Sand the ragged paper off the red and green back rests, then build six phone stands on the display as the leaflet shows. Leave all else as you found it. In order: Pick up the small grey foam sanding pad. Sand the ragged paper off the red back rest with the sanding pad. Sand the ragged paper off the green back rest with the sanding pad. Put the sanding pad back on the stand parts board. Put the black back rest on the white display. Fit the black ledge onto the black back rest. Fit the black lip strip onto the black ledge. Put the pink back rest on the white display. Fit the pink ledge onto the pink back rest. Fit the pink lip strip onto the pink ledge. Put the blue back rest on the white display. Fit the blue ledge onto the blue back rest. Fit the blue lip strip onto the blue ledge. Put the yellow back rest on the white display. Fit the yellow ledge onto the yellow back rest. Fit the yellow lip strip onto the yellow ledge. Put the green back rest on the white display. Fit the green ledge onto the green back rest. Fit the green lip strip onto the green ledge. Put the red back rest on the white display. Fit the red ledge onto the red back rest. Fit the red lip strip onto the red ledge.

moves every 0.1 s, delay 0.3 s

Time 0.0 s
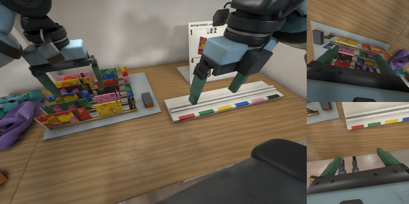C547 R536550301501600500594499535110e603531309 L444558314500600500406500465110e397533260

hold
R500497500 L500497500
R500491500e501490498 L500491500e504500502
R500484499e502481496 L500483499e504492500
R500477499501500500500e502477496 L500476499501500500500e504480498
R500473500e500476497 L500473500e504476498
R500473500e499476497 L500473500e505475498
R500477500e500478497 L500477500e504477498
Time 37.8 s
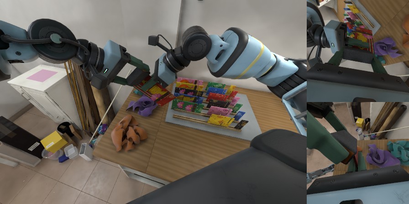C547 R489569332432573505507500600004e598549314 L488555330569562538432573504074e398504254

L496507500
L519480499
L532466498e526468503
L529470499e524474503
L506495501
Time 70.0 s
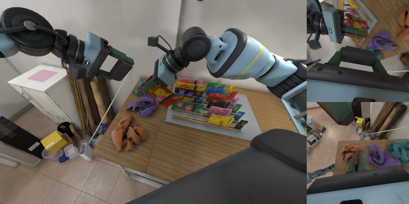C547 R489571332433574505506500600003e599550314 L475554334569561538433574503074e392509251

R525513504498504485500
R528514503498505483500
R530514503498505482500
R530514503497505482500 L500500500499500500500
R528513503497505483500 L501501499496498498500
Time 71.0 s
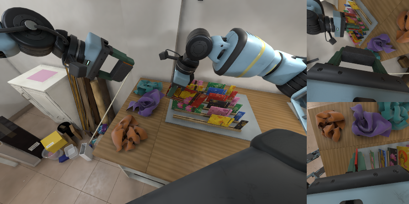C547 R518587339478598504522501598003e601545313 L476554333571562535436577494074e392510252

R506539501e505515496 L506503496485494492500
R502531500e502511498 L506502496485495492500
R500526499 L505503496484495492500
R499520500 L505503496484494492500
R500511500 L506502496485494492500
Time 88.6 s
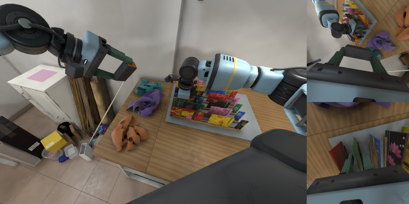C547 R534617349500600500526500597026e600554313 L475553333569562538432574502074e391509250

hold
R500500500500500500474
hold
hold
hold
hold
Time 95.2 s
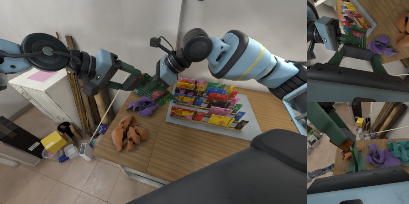C547 R490571332432573504507500600004e599550314 L484557329569561539432574503074e395506252

L469534503
L472531502
L497506500
L521481499
L533467499e526469504
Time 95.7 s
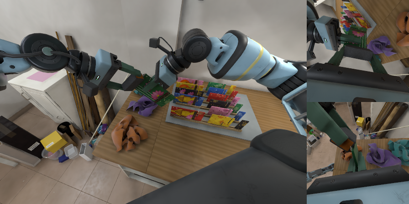C547 R490571332433574504506500600004e599550314 L478564330570560539434575504074e390513251

L530469499
L507494500
L482520501
L469535503
L472532502
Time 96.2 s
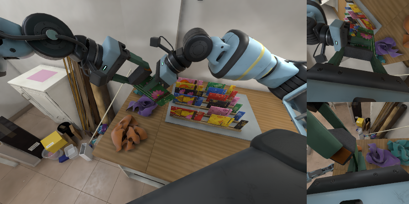C547 R490571332433574504506500600003e599550314 L487555329568562539432573503074e397503253

L496507500
L520480499
L533467499e525470504
L530469499
L507494500
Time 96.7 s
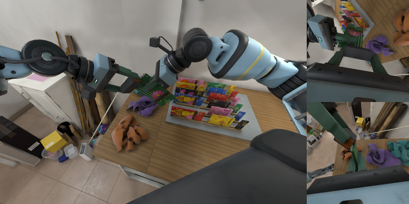C547 R490571332433574504506500600004e599550314 L481561330569561539433574503074e393510252

L482520502
L469534503
L472531502
L496507501
L521481500e517479503
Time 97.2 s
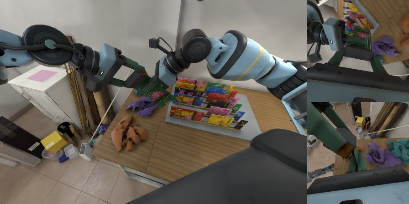C547 R490572332433574504506500600003e599550314 L481562330570560539434575504074e392511252

L533467499
L529471499
L505495500
L482521502
L470534503
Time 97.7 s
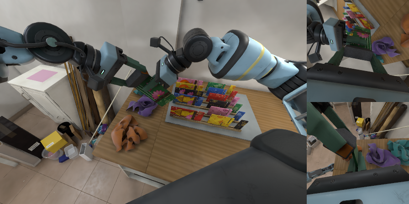C547 R490571332432574504506500600004e599550314 L487555329569562539432574503074e397504253

L472531502
L495507500
L520480499e517479503
L533467499e526469504
L529471499
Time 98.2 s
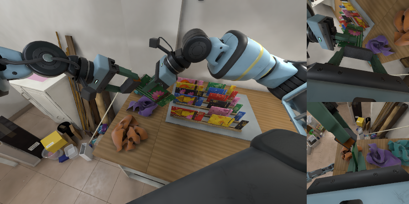C547 R490571332433574504506500600003e599550314 L478565330570560539434575503074e391513252

L506495501
L482520502
L469534502
L473531502
L496507501
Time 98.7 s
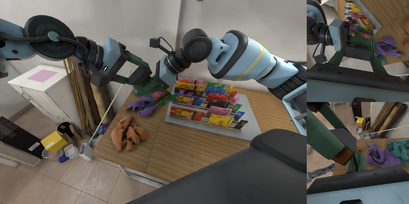C547 R490572332433574504506500600004e599550314 L484558330569561539433574503074e395507253

L520480500e516479502
L533466499
L530471499
L506495500
L484519501
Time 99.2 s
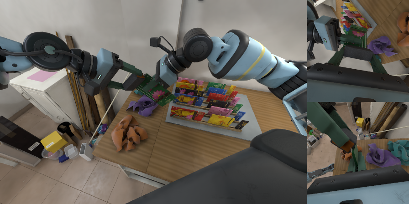C547 R490571332433574504506500600004e599550314 L485558330569561539433574503074e396506253

L482520502
L493508501
hold
hold
L487516502
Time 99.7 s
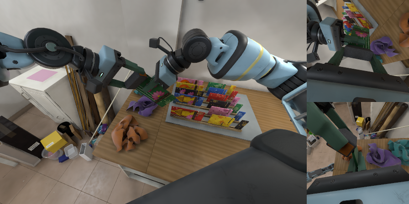C547 R490572332433574504506500600003e599550314 L483560330570560539433574504074e394508253

L478527503
L495509502
L519481501e517479503
L535466499
L533470499
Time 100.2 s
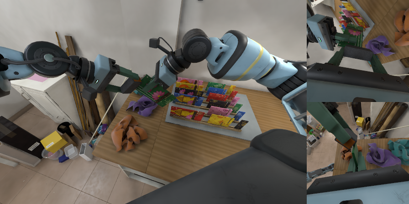C547 R490571332433574504507500600003e600550314 L479565330570560539434575504074e391513252

L508495501
L483521502
L469534503
L472532503
L496508501
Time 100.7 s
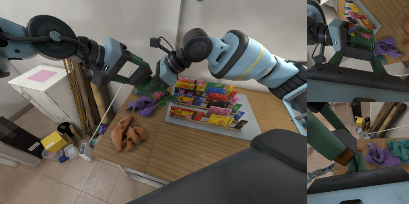C547 R490572332434575504507500600004e598550314 L485558330569561539433574503074e395507253

L520482500e516480503
L534467499e527467504
L532469499e524474503
L508493500e506494501
L483519502e487515499
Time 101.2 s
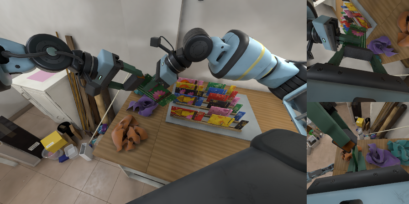C547 R490571333432574504506500600004e599550314 L485559330569561539433574503074e396507254

L470534503501500499500
L473532502
L496506501
L520481500
L533467499
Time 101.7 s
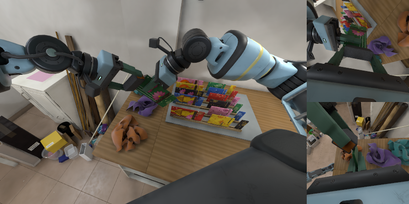C547 R490572332433574504506500600004e599550314 L479565330570560539434575504074e391513252

L530471499
L507494501
L483520502e488514500
L470534503
L472532503
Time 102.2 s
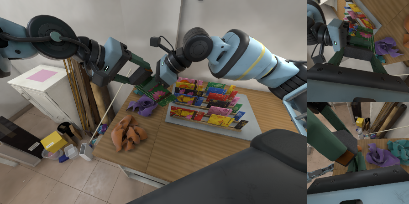C547 R490571332433574505507500600004e599550314 L488555330568561539432573504074e397505254

L496509501
L520481500
L533467499
L530470499
L507494500
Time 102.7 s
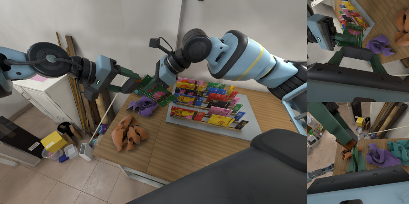C547 R490571333432574504506500600004e600550314 L482562331570560539433574504074e393511253

L483519502e489513499
L470534503
L473531502
L495507500
L519481500
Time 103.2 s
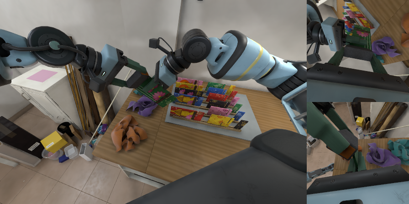C547 R490572332433574504506500600004e599550314 L482562331569560539433574504074e394510253

L533467499
L531470499
L507494501
L483520502
L470534503e479525498
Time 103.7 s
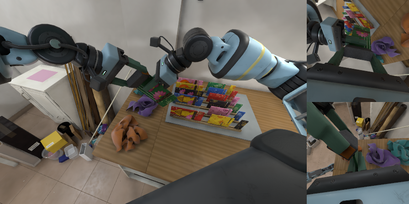C547 R490571332432574504507500600004e599550314 L488555330568562539432573503074e398504254

L473531503e483520497
L496507501
L520481500
L533467499
L530470499
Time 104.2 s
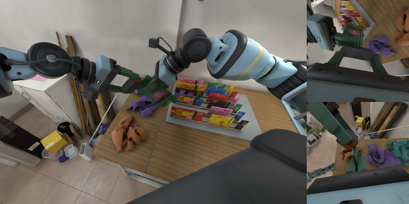C547 R490571332433574504506500600003e599550314 L479565331570560539434575504074e392513253

L507494500
L483519502
L470534503
L472531502e482522497
L496507501
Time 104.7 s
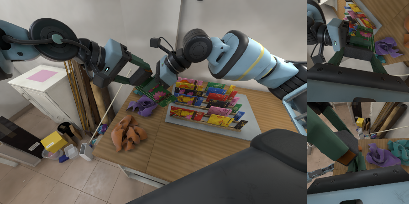C547 R490572332433574504506500600004e599550314 L485559331569561539433574504074e396507254

L521480499
L533467499
L530471499
L506495501
L483520502
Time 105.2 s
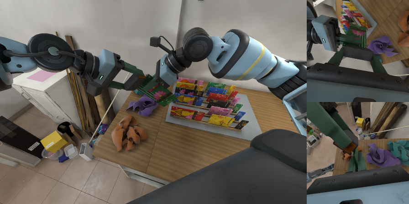C547 R490571332433574505507500600004e599550314 L485558330569561539432574504074e396506254

L470533503
L472532503
L497507501e501498500
L521481499
L533467498
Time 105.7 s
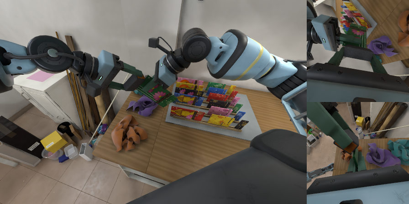C547 R490572332433574504506500600004e599550314 L479566331570560539434575504074e391513253

L529471499
L506495501
L485517502
L483519502
hold
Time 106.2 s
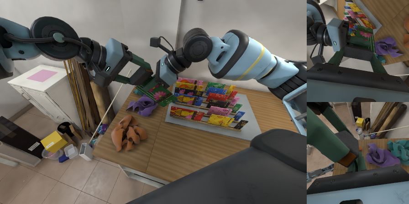C547 R490571332433574504506500600003e599550314 L488556331568562539432573504074e398504254

hold
hold
L488517502
L478527503
L494509501
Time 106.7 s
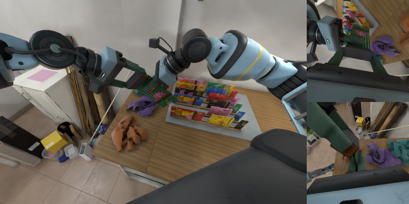C547 R490572332433574504506500600003e598550314 L484560331569561539433574504074e395509254

L518482500e515481502
L534467498e525471504
L532470499e523477504
L508495501e506496502
L483520503
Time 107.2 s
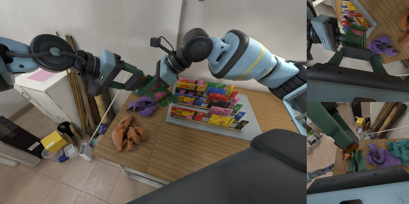C547 R490571332433574505507500600004e599550314 L486559331569561539433574504074e397507254

L470534503
L471532502
L495508500
L519482500
L533468499
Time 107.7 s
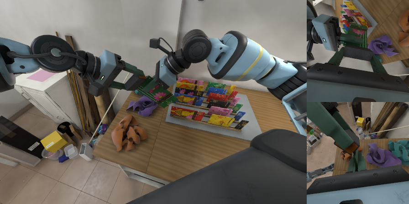C547 R490572332433574504506500600004e599550314 L480566331570560539433574504074e392513253

L530470498e524474503
L507494500
L483521502
L470534503
L472532503
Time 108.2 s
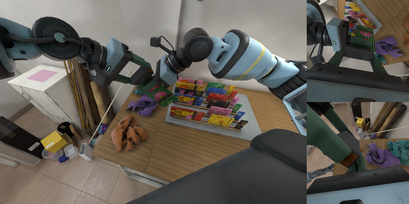C547 R490571332432574504506500600004e599550314 L488556331568561539432573504074e398505255

L495508501
L520481500
L534467499e526469504
L531470499
L507494501
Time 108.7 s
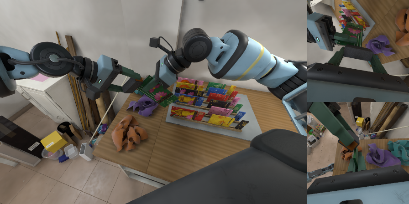C547 R490571332433574504506500600004e600550314 L483563331569560539433574504074e394511254

L483520501
L469534503
L471532502
L495508500
L520481500
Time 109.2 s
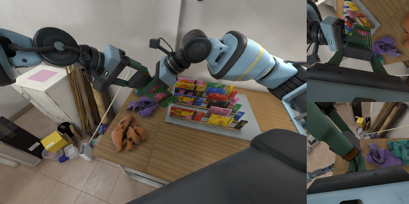C547 R490572332433574504506500600004e599550314 L482563332569560540433574504074e394511254

L533467499e527468504
L530470499
L507494501
L483520502
L470534503
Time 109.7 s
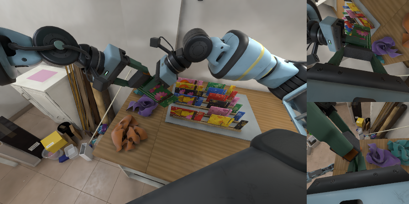C547 R490571332433574505507500600004e599550314 L488556331568562539432573503074e399504255

L472532502
L495508501
L520481499
L533467499e527468504
L530470499
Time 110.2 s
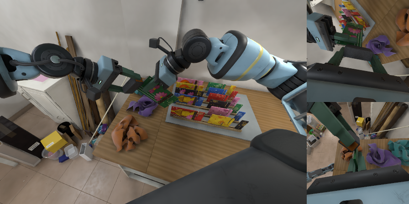C547 R490572332433574504506500600003e599550314 L480566332570560539434575504074e392514254

L507494501
L483521502
L470534503
L472531502
L496507501
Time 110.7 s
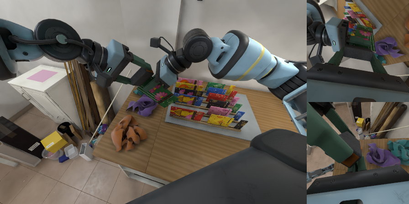C547 R490572332433574504506500600003e599550314 L486560331569561539433574504074e396508255

L520481500
L533467499
L530471499e524474503
L506494501
L483519502
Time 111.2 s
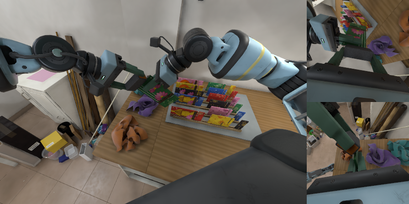C547 R490571332433574504506500600004e599550314 L486559331569561539433574504074e397508255

L470534503
L471533503
L495507501
L520481499
L533467499e525471504
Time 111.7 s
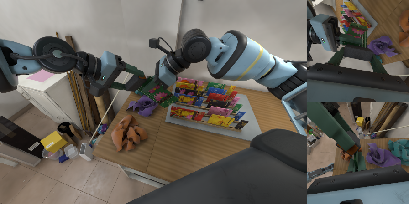C547 R490572332433574504506500600004e599550314 L480567332570560539434575504074e392514254

L530471499e524475503
L506494501e505496501
L483520502e486517500
L470533503e477525497
L471532502
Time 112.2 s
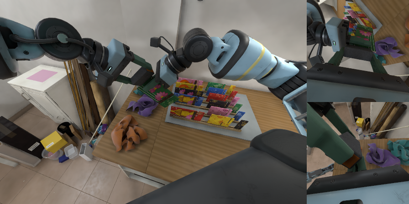C547 R490571332432573504506500600003e599550314 L489557331568562539432573504074e399505255

L496508500
L520481499
L533467498
L530471499
L506495501
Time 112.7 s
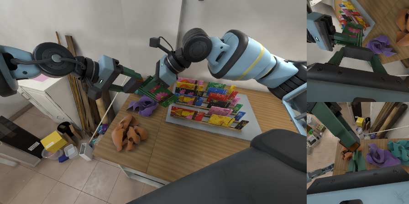C547 R490571332433574504506500600004e600550314 L483563332570560539433574504074e395510254

L485517502
L483519502
L492509501
hold
hold
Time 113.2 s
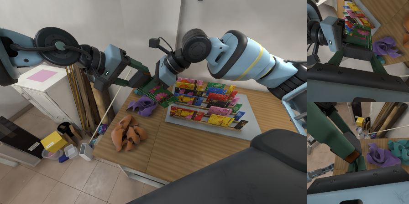C547 R490572332433574504506500600003e599550314 L485561332570560539433575504074e396509255

L487517502
L478527504
L495509502e498505501
L519482500e518478503
L534467499
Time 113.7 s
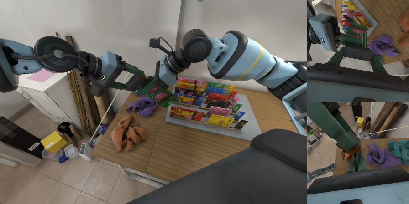C547 R490572332433574504506500600004e599550314 L480567332570560539434575504074e392515254

L532471499
L507495501
L482520502
L470534503
L473532502
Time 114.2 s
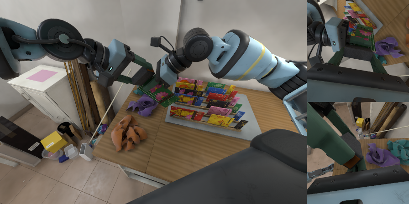C547 R490571332432574504506500600004e599550314 L489557332569561539432573504074e399505255

L496508500
L520482499e516481503
L533468499e526469504
L530470499
L507493500
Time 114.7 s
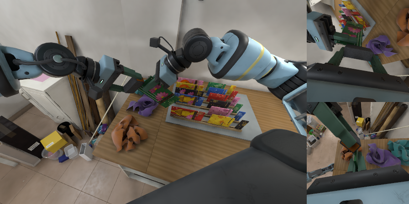C547 R490571332433574504506500600004e600550314 L484563332570560539433574504074e395511255

L483521502
L470533503
L472532502
L496507501
L521481500
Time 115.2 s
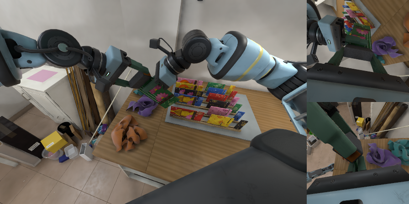C547 R490572332433574504506500600003e599550314 L483564332570560539434575504074e394512255

L534467499e527469504
L530471499e525473503
L507494501
L483518502
L470534503
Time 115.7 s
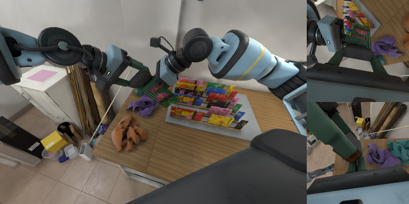C547 R490571332432574504506500600004e599550314 L490557332569561539432574503074e400505256

L472532502
L496507501
L520481500
L533467499
L530470499e524474503
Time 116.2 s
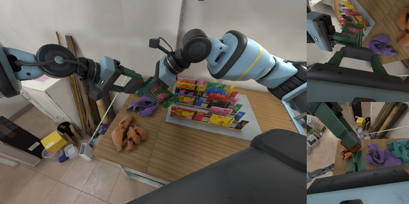C547 R490572332433574504506500600003e600550314 L481567332570560539433575504074e393514255

L507495500
L483520502
L470533503
L472531502
L495508500
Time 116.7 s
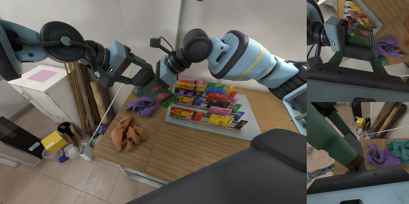C547 R490572332433574504506500600003e599550314 L487561332569561539433574504074e397508256

L519481499
L533467499e526470504
L530470500e525474503
L506495501
L483520501
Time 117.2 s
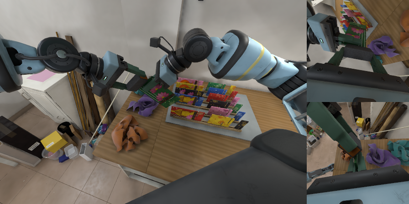C547 R490571332433574504506500600004e599550314 L487560332569561539433574504074e398508256

L470533503
L471532502
L495508501
L520481500
L533467499e526470504
